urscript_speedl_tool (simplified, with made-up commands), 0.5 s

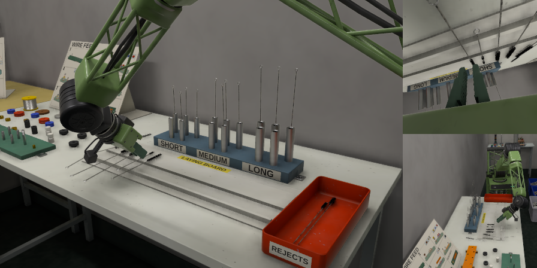R -159 381 917, 41 71 57, -79 -4 61, 14. Base. Camera 1206, 0 33 94, 100 1 0

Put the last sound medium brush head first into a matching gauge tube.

speedl(in_tool([0.010, 0.006, 0.003, 0.00, 0.00, -0.10]), a=5)
rq_move(221)
set_base([0.000, 0.000, 0.000])
